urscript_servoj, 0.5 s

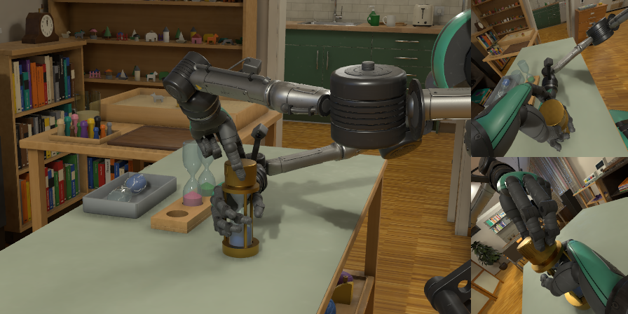R joints 32 48 -38 87 139 -54 -15, 486 -109 83, -38 90 -20, 91 40 6, 20, tips 17 29 122, 21 81 126, 6 48 125, -13 63 121, -27 74 109. L joints 95 -1 -84 48 122 -76 -37, 502 -142 159, -38 0 -92, -3 100 1, 50, tips 16 -13 125, 24 -78 125, 7 -79 125, -10 -42 56, -22 -41 51. Torso joints 214. Base. Camera 522 1044 477, -1 -97 -24, -100 1 1
servoj([0.5627, 0.8360, -0.6563, 1.5099, 2.4282, -0.9392, -0.2603]) # right
rq_move(201) # right
set_thumb([0.017, 0.029, 0.122]) # right
set_index([0.021, 0.081, 0.126]) # right
set_middle([0.006, 0.048, 0.125]) # right
set_ring([-0.013, 0.063, 0.121]) # right
set_little([-0.027, 0.074, 0.109]) # right
servoj([1.6556, -0.0088, -1.4722, 0.8379, 2.1376, -1.3248, -0.6464]) # left
rq_move(122) # left
set_thumb([0.016, -0.013, 0.125]) # left
set_index([0.024, -0.078, 0.125]) # left
set_middle([0.007, -0.079, 0.125]) # left
set_ring([-0.010, -0.042, 0.056]) # left
set_little([-0.022, -0.041, 0.051]) # left
set_torso([0.214])
set_base([0.000, 0.000, 0.0000])

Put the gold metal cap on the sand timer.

servoj([0.5707, 0.8278, -0.6594, 1.4933, 2.4273, -0.9568, -0.2639]) # right
rq_move(240) # right
set_thumb([0.017, 0.035, 0.122]) # right
set_middle([0.005, 0.037, 0.119]) # right
servoj([1.6598, -0.0612, -1.4642, 0.7460, 2.1430, -1.3908, -0.7178]) # left
rq_move(161) # left
set_thumb([0.016, -0.032, 0.122]) # left
set_index([0.023, -0.068, 0.124]) # left
set_middle([0.006, -0.067, 0.123]) # left
set_ring([-0.010, -0.043, 0.056]) # left
set_base([0.000, 0.000, 0.0002])
